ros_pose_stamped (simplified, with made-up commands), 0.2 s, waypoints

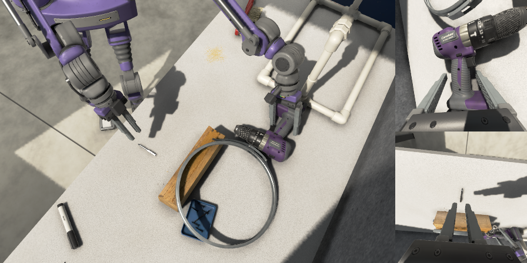R 568 116 80, 36 35 -87, -71 71 -1, 20. L 618 586 31, 44 5 -89, -69 -62 -38, 70. Camera 1011 191 927, -43 12 -89, 21 98 3
right_pose: {position: {x: 0.5685, y: 0.1163, z: 0.0805}, orientation: {x: -0.370, y: 0.892, z: 0.097, w: 0.240}}
right_gripper: {position: 0.0199}
left_pose: {position: {x: 0.6183, y: 0.5856, z: 0.0308}, orientation: {x: -0.878, y: 0.421, z: -0.195, w: 0.122}}
left_gripper: {position: 0.0701}

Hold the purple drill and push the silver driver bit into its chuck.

right_pose: {position: {x: 0.5684, y: 0.1162, z: 0.0805}, orientation: {x: -0.370, y: 0.892, z: 0.097, w: 0.240}}
left_pose: {position: {x: 0.6180, y: 0.5854, z: 0.0313}, orientation: {x: -0.877, y: 0.421, z: -0.195, w: 0.122}}
